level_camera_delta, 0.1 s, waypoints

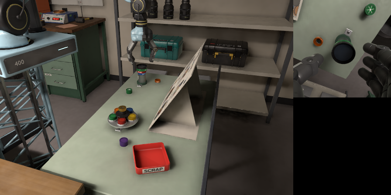R -27 406 1159, 0 100 -1, -99 0 -10, 82, tips 0 -51 176, 30 50 178, 0 55 178, -30 48 178. Camera 553, 0 49 87, 100 1 0

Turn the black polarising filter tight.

R503469501500499500520t500489500i500509500m500510500r500511500
